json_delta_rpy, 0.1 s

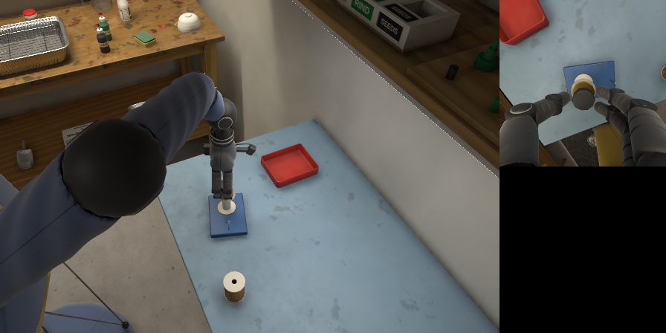R 692 132 137, 0 1 -100, -26 -96 -1, 44, tips 0 -34 176, 15 32 178, -15 32 178. Base. Camera 612 -594 1017, 14 66 -74, 98 -20 1

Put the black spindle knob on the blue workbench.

{"arm": {"position": {"x": -0.5, "y": 0.0, "z": -0.1}, "rotation": {"roll": 0.2, "pitch": -0.2, "yaw": -10.8}}}
